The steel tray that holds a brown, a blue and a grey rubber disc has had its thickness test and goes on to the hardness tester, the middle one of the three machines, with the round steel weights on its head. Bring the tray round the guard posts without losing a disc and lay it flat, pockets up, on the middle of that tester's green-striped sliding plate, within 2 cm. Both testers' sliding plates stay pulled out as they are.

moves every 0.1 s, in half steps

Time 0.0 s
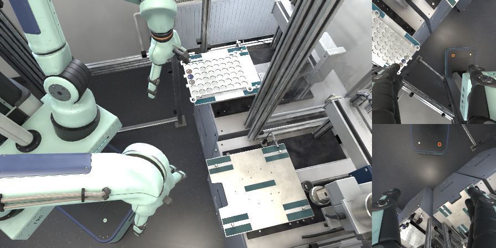C564 R479669274500600500555500584152t500408677i515590678m485590678e393576263 L482666376500600500445500416152t500592677i515409678m485409678e402564398

hold
R500504500 L500504500
R500512500e500512500 L500512500e500512500
R500526500e500528500 L500526500e500528500
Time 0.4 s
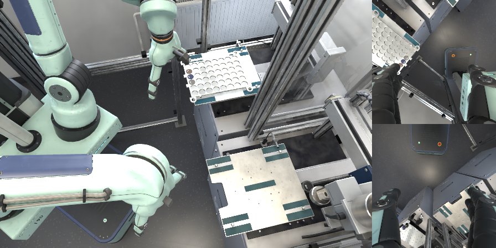C564 R479671274500600500555500584152t500408677i515590678m485590678e394577263 L482668375500600500445500416152t500592677i515409678m485409678e402565398

R500538500e500540500 L500538500e498540500
R500546500e500544500 L500546500e502544500
R500554500e502544500 L500552500e504544501
R500550500e502544500 L500550500e502542500
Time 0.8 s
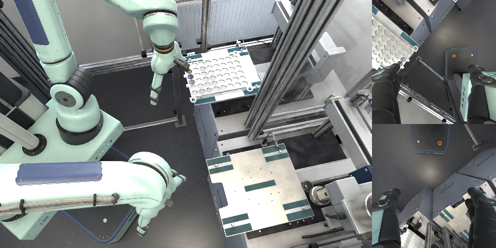C564 R479682274500600500555500584152t500408677i515590678m485590678e394586263 L482678375500600500445500416152t500592677i515409678m485409678e403574398

R500542500e500542500 L500544500e500542500
R500540500e498542500 L498540500e498542500
R500542500e498542500 L498542500e498542500
R500542500e500542500 L500542500e500542500
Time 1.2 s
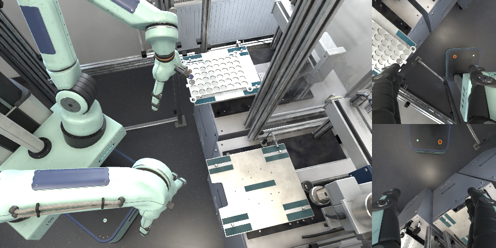C564 R479691274500600500555500584152t500408677i515590678m485590678e394595263 L482687375500600500445500416152t500592677i515409678m485409678e403583398

R500542500e500542500 L500542500e500542500
R500540500e500542500 L500540500e500542500
R498540500e498542500 L500540500e500542500
R500540498e498542500 L500540500e500542500
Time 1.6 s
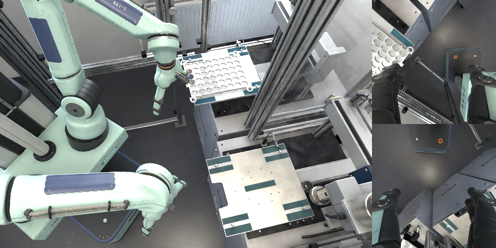C564 R478699274500600500555500584152t500408677i515590678m485590678e394604263 L482696376500600500445500416152t500592677i515409678m485409678e403592398

R500542500e500542500 L500542500e500542500
R500542500e500542500 L500542500e500542500
R500538500e498542500 L500538500e498542500
R500528500e496540499 L500530500e494542501
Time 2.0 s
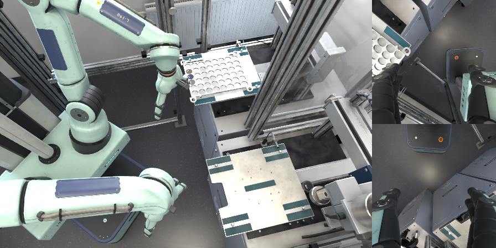C564 R479708274500600500555500584152t500408677i515590678m485590678e394613263 L482704376500600500445500416152t500592677i515409678m485409678e403601398

R500516500e498526500 L500516500e496528501
hold
L500500500
hold
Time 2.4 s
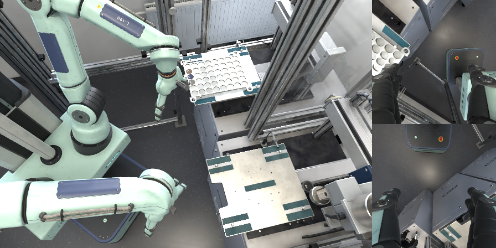C564 R479709274500600500555500584152t500408677i515590678m485590678e393616263 L482706376500600500445500416152t500592677i515409678m485409678e402604398

hold
hold
R498502510502500498500t500501500i500499500m500499500 L504496501
R500502524505500497500t500505500i500495500m500495500 L510492503
R501502547509502493500t500508500i500492500m500492500 L519482509
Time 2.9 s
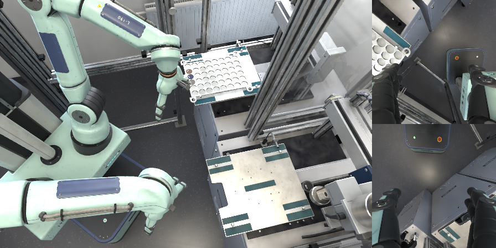C564 R479709276501600502555498583152t500410677i515588678m485588678e393616263 L483705376500600500445500416152t500592677i515409678m485409678e402604398

R502504567514502488500t500510500i500491500m500491500 L528474514
R501504587519504485500t500510500i500491500m500491500 L538464518
R503504600521504483500t500509500i500490500m500490500 L547456521
R504506608523504483500t500507499i500490499m500490499 L555448527
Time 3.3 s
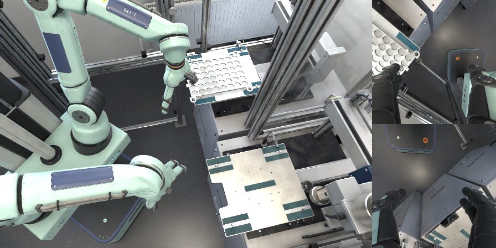C564 R479710294511599513556483581129t500423677i515575679m485575679e390614264 L491697380500600500445500416152t500592677i515409678m485409678e407604398

R503508610523504481500t500506499i500490499m500490499 L560444529
R504508608523504479500t500506500i500490500m500490500 L562442530
R502506608525504480500t500507500i500490500m500490500 L562442530
R502508608525504482500t500507500i500489500m500489500 L559446527
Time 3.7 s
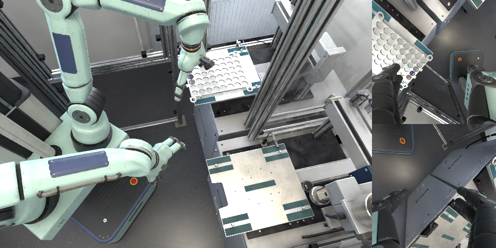C564 R480712318524593528555463575109t500431677i515562678m485562678e388612267 L503685386500600500445499416152t500592677i515409678m485409678e416605397

R504510608525504480500t500508500i500489500m500489500 L553452524
R504510608525502480500t500508500i500489500m500489500 L543460521
R504510608525502480500t500509500i500489500m500489500 L534468515
R504512608525504480500t500509500i500488500m500488500 L523480510
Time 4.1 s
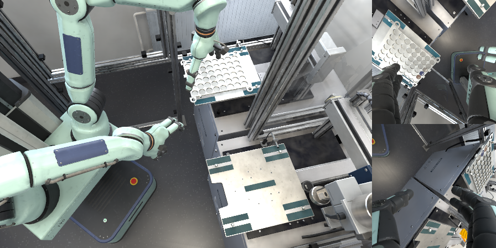C564 R482714341537582543550443565085t500441677i515549678m485549678e390613270 L513676390500600500445499416152t500592677i515409678m485409678e424606396

R504514608525504480500t500509500i500488500m500488500 L513488508
R504514608525504480500t500509500i500488500m500488500
R506514608523504479500t500509500i500495500m500495500 L502498500
R505516610523504481500t500510500i500495500m500495500
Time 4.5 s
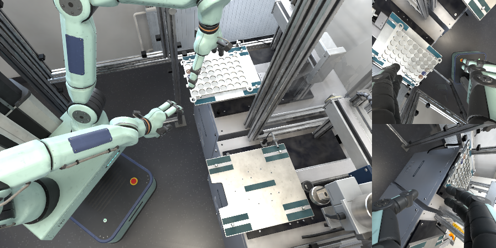C564 R483716364549568554543427553061t500453677i515536678m485536678e396617276 L515674391500600500445500416152t500592677i515409678m485409678e426607396

R505518610523506481500t500511500
R506520608523508481500t500507500i500499500m500499500e548544554
R506522608521508481500t500506499i500493499m500493499e547550562
R508526606521510481500t500501500i500499500m500499500e541556577
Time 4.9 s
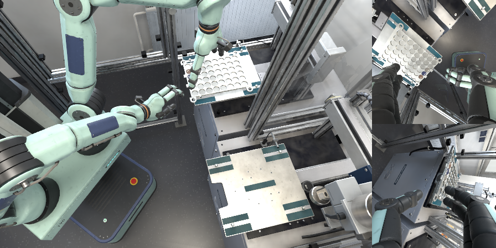C564 R484720387559553561536415539047t500463676i515533678m485533678e405626289 L515674391500600500445500416152t500592677i515409678m485409678e426607396

R508530604519512483500t500503500e533558590
R508532590517514482500t500509498i500495499m500495499
R508530570515516484500t500501500i500501500m500501500
R506524543510514489500t500499500
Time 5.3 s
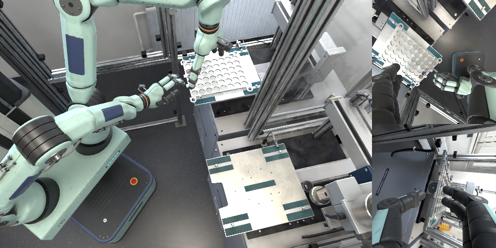C564 R486726406570538560529407525038t500469675i515529677m485529677e410637307 L515674391500600500445500416152t500592677i515409678m485409678e426607396

R503514523505510493500t500497501
R501506508503506496500
hold
hold
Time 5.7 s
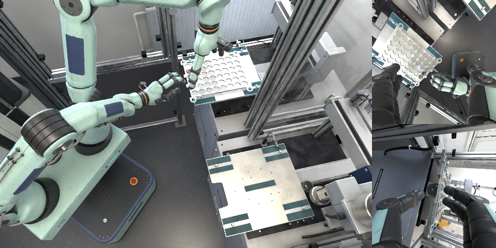C564 R487727409574534557527406521044t500466676i515532678m485532678e410640312 L515674391500600500445500416152t500592677i515409678m485409678e426607396

hold
R508502503502500498500t500503500i500497500m500497500
R517502509503502494500t500504500i500496500m500496500
R532502513505504491500t500504500i500496500m500496500
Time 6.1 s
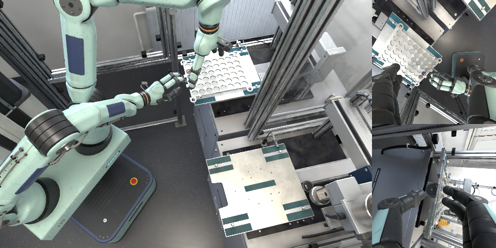C564 R489728410576532557525405519038t500469676i515529678m485529678e411642313 L515675391500600500445500416152t500592677i515409678m485409678e426607396

R542500518508506489500t500504500i500496500m500496500
R547504521510506487500t500504500i500496500m500496500
R545504521510506487500t500504500i500496500m500496500
R536502516507504491500t500504500i500496500m500496500
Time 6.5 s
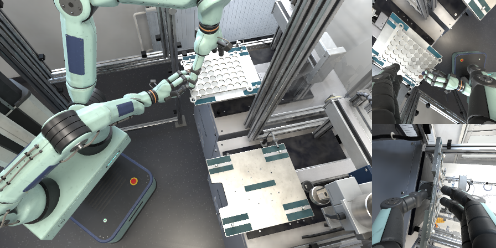C564 R499728414580522556518402512029t500474676i515525678m485525678e415651317 L515675391500600500445500416152t500592677i515409678m485409678e426607396

R523500510505504493500t500504500i500496500m500496500
R510500503t500504500i500496500m500496500
Rt500504500i500496500m500496500
Rt500504500i500496500m500496500
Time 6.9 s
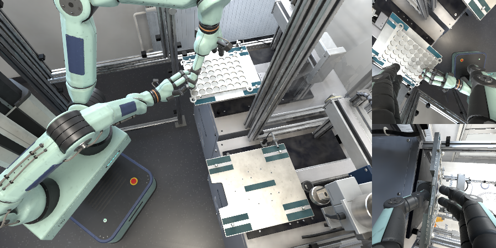C564 R501728415581519555516402511019t500479676i515520678m485520678e416654319 L515674391500600500445500416152t500592677i515409678m485409678e426607396

Rt500504500i500496500m500496500
Rt500504500i500496500m500496500
Rt500504500i500496500m500496500
Rt500504500i500496500m500496500
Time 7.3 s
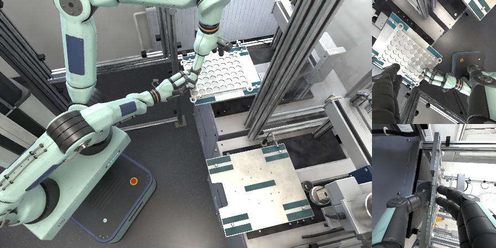C564 R501728415581519555516402511010t500484676i515516678m485516678e416654319 L515674391500600500445500416152t500592677i515409678m485409678e426607396

Rt500504500i500496500m500496500
R500500500t500504500i500501500m500501500
Rt500499500i500499500m500499500
R493500495500496500500t500509496i500492497m500492497
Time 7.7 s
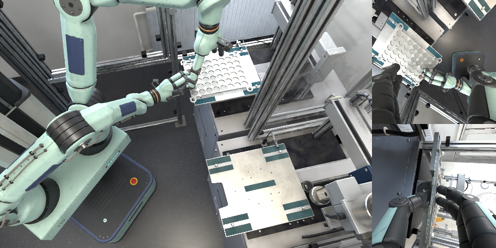C564 R501728415581519555516402511007t500486676i515515678m485515678e416654319 L515675391500600500445500416152t500592677i515409678m485409678e426607396

R483500489500494498500t500518491i500483493m500483493
R468500483502490498500t500525486i500478490m500478490
R453500475503486496500
R448500470503484496500t500524487
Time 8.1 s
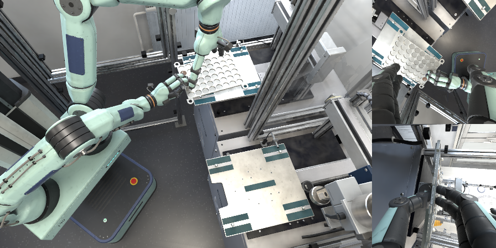C564 R494728412577516562513401511002t500488675i515513677m485513678e418652314 L515675391500600500445500416152t500592677i515409678m485409678e426607396

R450500470503484496500
R461498476503486496500
R472498482502490498500t500524487
R485498490
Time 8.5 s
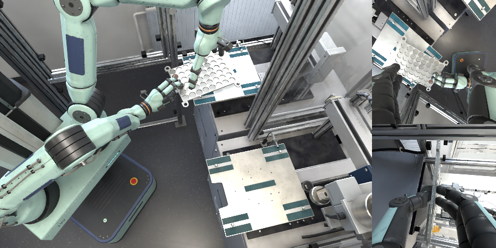C564 R487728408571514569510401510002t500488675i515512677m485513678e420650306 L515675391500600500445500416152t500592677i515409678m485409678e426607396

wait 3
Rt500513494i500490496m500489496
Rt500501500i500499500m500499500
Rt500499500i500501500m500501500
hold
Rt500500499i500501499m500501499
Rt500500499
Rt500496499i500505500m500505500
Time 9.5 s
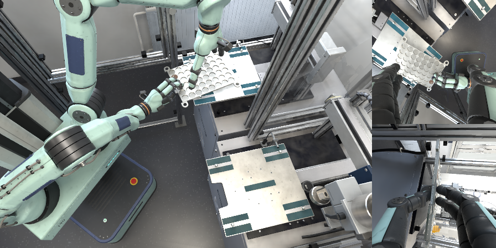C564 R486728408571514569510401510007t500484676i515514677m485515677e420650305 L515674391500600500445500416152t500592677i515409678m485409678e426607396

Rt500494500i500506501
Rt500494501m500505501
hold
R500500502500502498500
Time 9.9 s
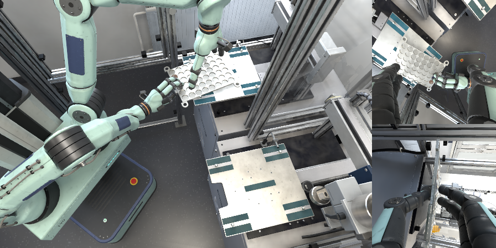C564 R486728408571514569510401510019t500478676i515520678m485520678e420650305 L515674391500600500445500416152t500592677i515409678m485409678e426607396

R504502503503504496500
R513502506505508495500
R523502510507514491500
R528504516508518487500
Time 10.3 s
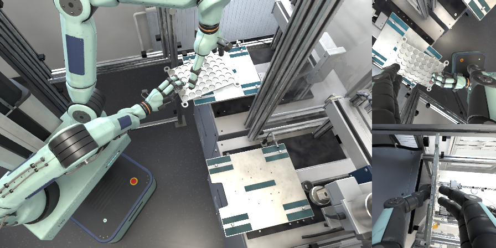C564 R489728409576509565507400506020t500478676i515520678m485520678e421654309 L515674391500600500445500416152t500592677i515409678m485409678e426607396

R532504517510522485500
R534504517511524483500
R534504517511524483500
R532504517511522483500
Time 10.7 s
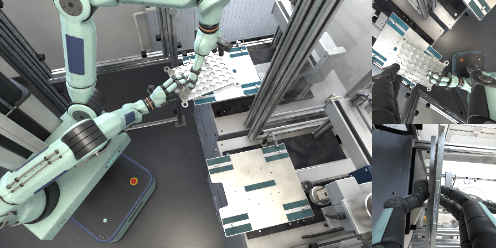C564 R497729412585496552496400499020t500478676i515520678m485520678e423666318 L515674391500600500445500416152t500592677i515409678m485409678e426607396

R530504517510520485500
R524504512508518487500
R517502509505512491500
R508500503503506494500
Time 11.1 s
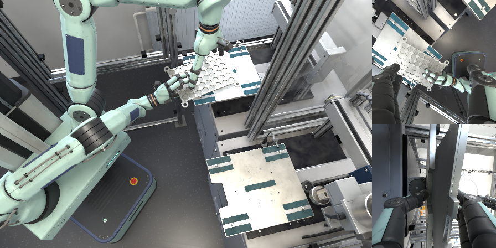C564 R502729415590485541486401494020t500478676i515520678m485520678e422677326 L515675391500600500445500416152t500592677i515409678m485409678e426607396

hold
R500500500
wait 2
Rt500501500i500499500m500498500
Rt500505500i500496500m500494500
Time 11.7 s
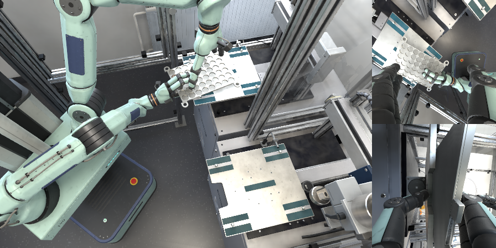C564 R502729415590484540485401494019t500478676i515520678m485520678e422678326 L515674391500600500445500416152t500592677i515409678m485409678e426607396

hold
Rt500505500i500495500m500494500
Rt500505500i500495500m500494500
Rt500505500i500495500m500494500
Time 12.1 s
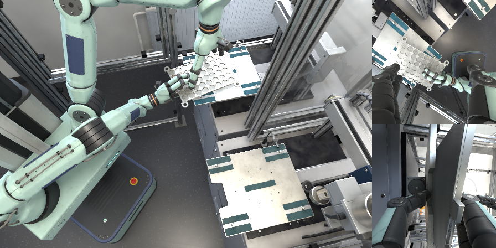C564 R502729415590484540485401494007t500484676i515515678m485513679e422678326 L515674391500600500445500416152t500592677i515409678m485409678e426607396

Rt500505500i500495500m500494499
Rt500499500i500495500m500499499
R500496500t500502499i500499500m500498499
R500488500t500508497i500496498m500493498
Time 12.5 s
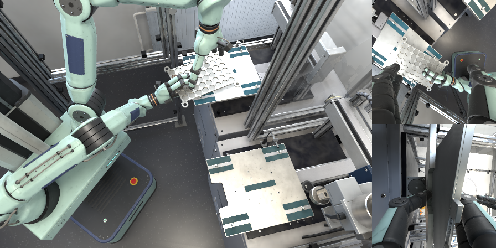C564 R502729415590484540486401494003t500484677i515510678m485510678e422678326 L515674391500600500445500416152t500592677i515409678m485409678e426607396

R500476498t500518492i500489495m500487495
R499460494t500528486i500483491m500481491
R498440490503500496500t500532483i500484491m500481490
R499420480i500488494m500485492
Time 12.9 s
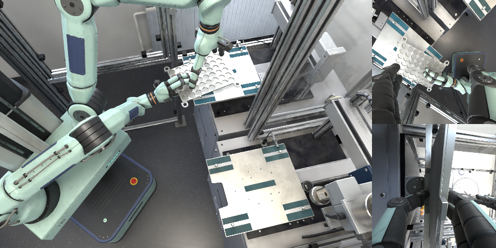C564 R502727415591488541489401494000t500476680i515499673m485499674e422673324 L515675392500600500445500416152t500592677i515409678m485409678e426607396

R501404470504502488500m500490494
R501404468t500544479i500497498m500495497
R506428471i500495497
R503488492t500530486i500485492m500483491
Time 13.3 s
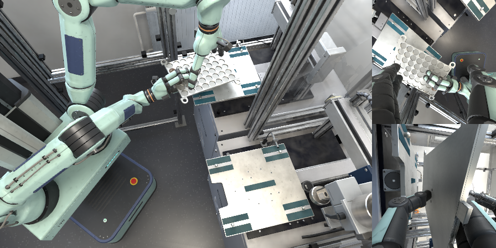C564 R501712409590484540486401493000t500485677i515505675m485504676e421663319 L515674390500600500445500417152t500592677i515409678m485409678e426607396

R502494500t500526487i500483491m500480489
Rt500524489
hold
Rt500524489i500481489m500479487 L500500500
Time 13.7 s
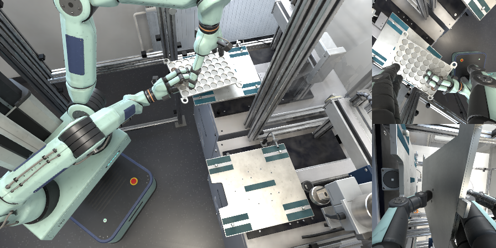C564 R502712409590484540485401493000t500486676i515506676m485504677e421663319 L515674391500600500445500416152t500592677i515409678m485409678e426607396

R499496496
R496494487
R492494472501500496500
R489494456t500523490i500480489m500478487
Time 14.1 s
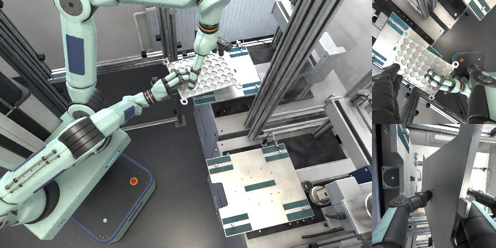C564 R501711407590484540485401493000t500486676i515506676m485504676e421661317 L515675391500600500445500416152t500592677i515409678m485409678e426607396

R481490436499498496500
R478486418499498494500
R479488402
R486490393499500496500t500522491i500480488m500477486
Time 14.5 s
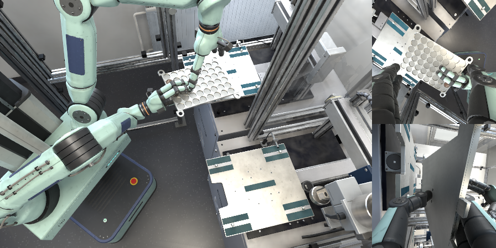C564 R496710390590483541484401495000t500486676i515506676m485504676e423654304 L515675391500600500445500416152t500592677i515409678m485409678e426607396

R499492389499502496500
R511492388501504496500
R521494390500506498500i500479487m500477485
R527494391500508498500
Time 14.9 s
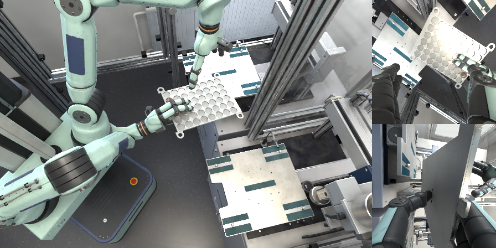C564 R498709367590484539484401496000t500486676i515506676m485504676e424648288 L515675391500600500445500416152t500592677i515409678m485409678e426607396

R531496391502508498500
R531496391502508498500t500521492m500476485
R529494391500508498500
R529494391500508498500
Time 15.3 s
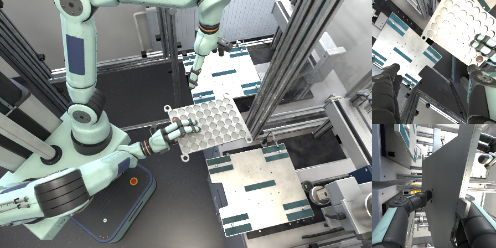C564 R504709344593484534484401497000t500485677i515505676m485504676e423645274 L515675391500600500445500416152t500592677i515409678m485409678e426607396

R529496391500508500500i500478486m500475483
R529496391500508498500
R529496391500508498500
R529494391500508498500
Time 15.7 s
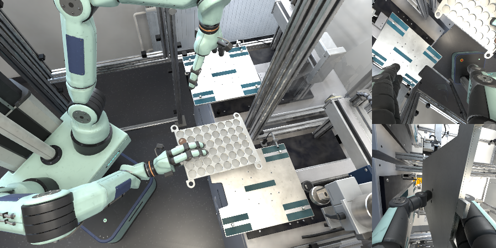C564 R510709320594485529485401499000t500485677i515505676m485504676e421643261 L515675391500600500445500416152t500592677i515409678m485409678e426607396

R530494393500508498500
R534494394500508498500e484490459
R545494404500508502500e484488471
R560488424499506504500
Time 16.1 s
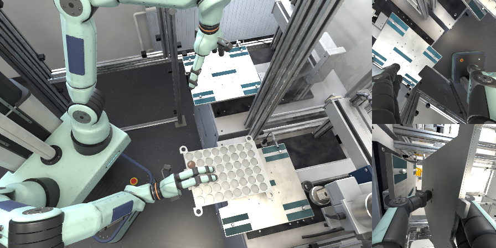C564 R518708298596487524487401500000t500485677i515505676m485504676e417640252 L515675391500600500445500416152t500592677i515409678m485409678e426607396

R573488448499504508500
R581486470498502510500
R583486488498500512500
R580486496498500512500
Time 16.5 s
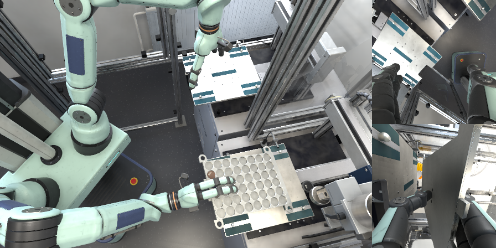C564 R535706290597495523495400501000t500485677i515505676m485504676e417640254 L515674391500600500445500416152t500592677i515409678m485409678e426607396

R572488503498500510500
R564492508498502510500
R549494511499500508500
R531494509499500504500
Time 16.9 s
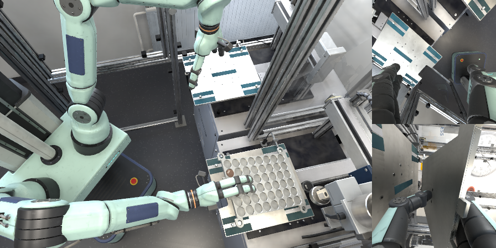C564 R549706291597503523503400503000t500485677i515505676m485504676e419641258 L515675391500600500445500416152t500592677i515409678m485409678e426607396

R516494504500500502500
R505496505
R501496504
hold
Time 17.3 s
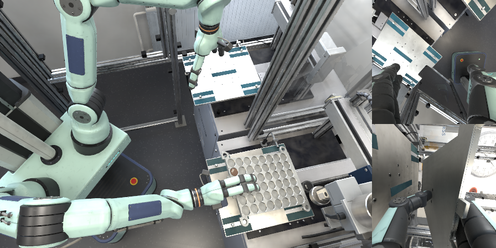C564 R551705292597505523505400503000t500485677i515505676m485504676e420642259 L515675391500600500445500416152t500592677i515409678m485409678e426607396

Rt500522490i500478485m500474482
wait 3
R498494500
hold
hold
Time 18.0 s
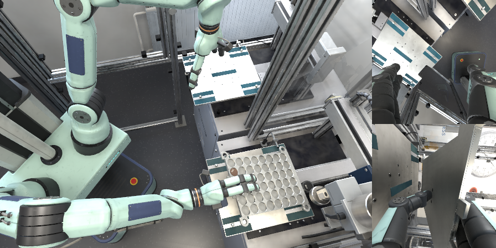C564 R551705292597505523505400503000t500485677i515505675m485503676e420642259 L515675391500600500445500416152t500592677i515409678m485409678e426607396

hold
R500504500499500496500
R498510502t500522491i500477485m500475483
R498516500501502496500
